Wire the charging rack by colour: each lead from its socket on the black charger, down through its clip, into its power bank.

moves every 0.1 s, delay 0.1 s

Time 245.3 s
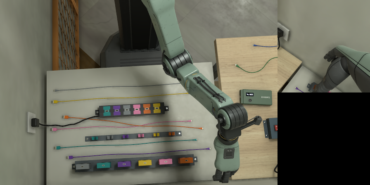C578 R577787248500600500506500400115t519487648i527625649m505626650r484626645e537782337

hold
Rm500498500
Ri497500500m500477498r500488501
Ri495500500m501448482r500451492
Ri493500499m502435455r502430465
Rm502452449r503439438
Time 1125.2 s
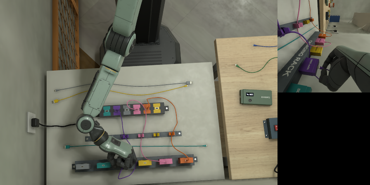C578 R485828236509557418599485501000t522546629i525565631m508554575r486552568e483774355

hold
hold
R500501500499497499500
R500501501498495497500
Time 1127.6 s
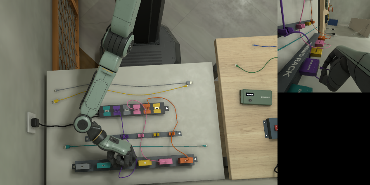C578 R486828237515549414598483508000t522547628i526565631m508554576r486552568e481773354

hold
hold
hold
R501502501
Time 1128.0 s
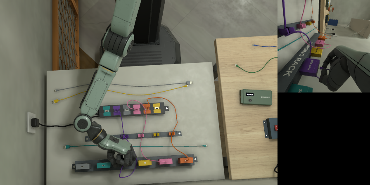C578 R485828237515549414598483508000t522547628i526565631m508554576r486552568e481773354

hold
hold
R500502500
hold
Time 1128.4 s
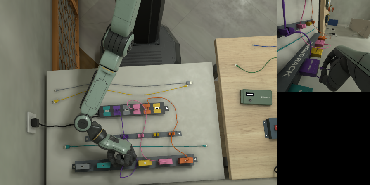C578 R486828237515549414598483508000t522547628i526565631m508554576r486552568e481773354

hold
R500501500
R500500500
hold
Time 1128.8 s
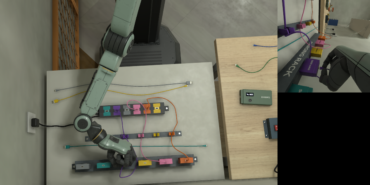C578 R486828237515549414598483508000t522547628i526565631m508554576r486552568e481773354

R501499500
hold
hold
hold
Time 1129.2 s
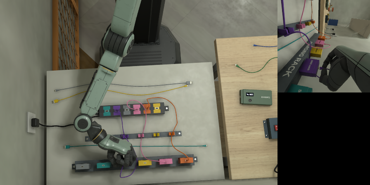C578 R486827237515549414598483508000t522547628i526565631m508554576r486552568e482773355

hold
hold
hold
R501500501
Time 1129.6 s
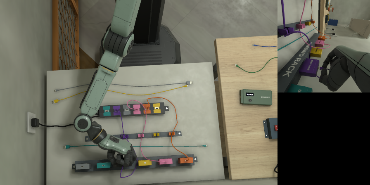C578 R486827237515549414598483508000t522547628i526565631m508554576r486552568e482773355

hold
hold
hold
hold
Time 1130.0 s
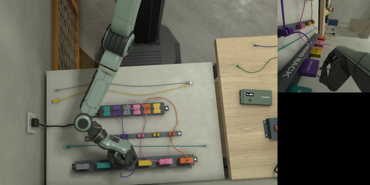C578 R486827237515549414598483508000t522547628i526565631m508554576r486552568e482773355

R500499500
R500499500499500499500
R500499499496500499500
R499499499495500500500
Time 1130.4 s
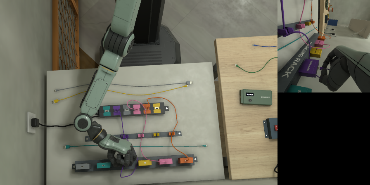C578 R486827237516546413598483509000t522547628i526565631m508554576r486552568e482773355

R499499500496500500500
R500500500
hold
hold
